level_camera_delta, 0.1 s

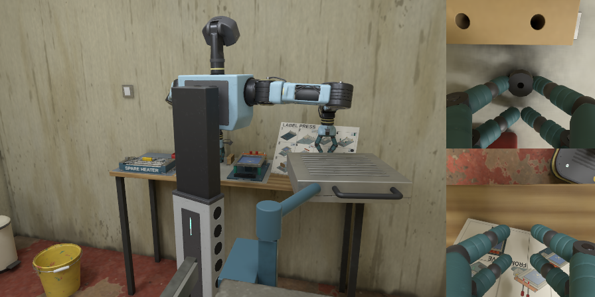R 490 396 1467, 0 100 0, -96 0 27, 21, tips 19 -18 131, 19 18 131, -19 18 131, -19 -18 131. L -37 550 1885, 0 100 0, -27 0 -96, 20, tips 19 18 130, 19 -18 131, -19 -8 127, -19 8 127. Base. Camera 1426, 0 25 97, 100 2 0

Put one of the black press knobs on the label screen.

R500500500500500500499t500501500i500500500m500500500r500501500 L499499500500500500484t500481492i500529486m500517491r500483490 B500500500
